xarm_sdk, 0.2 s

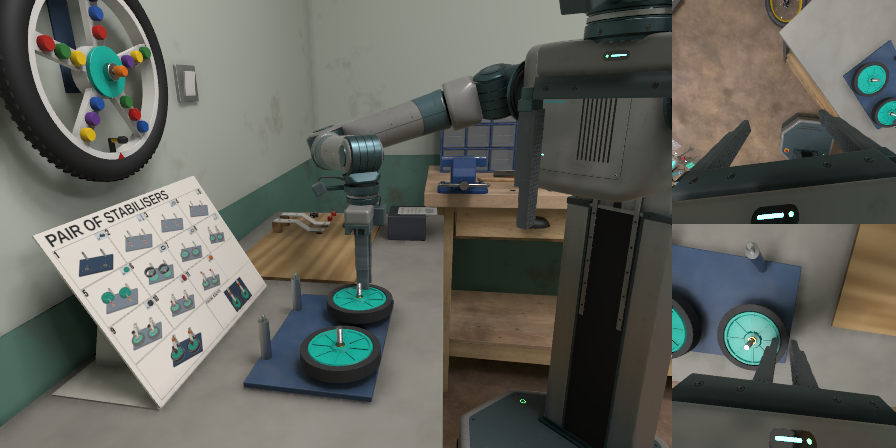R 508 -184 59, 0 0 -100, -70 -72 0, 22. L 562 300 304, 0 0 -100, 26 -97 0, 128. Base. Camera 978 519 442, -48 -83 -29, -86 51 -4
right.set_servo_cartesian([507.9, -183.6, 58.9, -180.0, -0.1, -44.1])
right.set_gripper_position(144)
left.set_servo_cartesian([562.5, 300.3, 303.9, -179.9, -0.1, 14.9])
left.set_gripper_position(850)
base.move(0.0, 0.0, 0.0)

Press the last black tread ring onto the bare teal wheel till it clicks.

right.set_servo_cartesian([507.9, -183.5, 61.2, -180.0, -0.1, -44.1])
right.set_gripper_position(178)
left.set_servo_cartesian([562.4, 300.1, 304.0, -179.8, -0.1, 14.9])
